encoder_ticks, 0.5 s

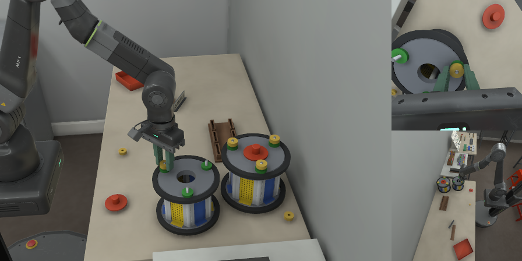R joints 7 35 92 0 53 -54, 511 -120 162, 0 0 -100, -73 68 1, 27. Torso joints 445. Base. Camera 545 -994 903, 5 81 -59, 100 -7 -2
2127,2449,3099,2050,2647,1430,27,445,0,0,2048

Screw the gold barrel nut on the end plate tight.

2128,2448,3100,2053,2644,2125,24,445,0,0,2048
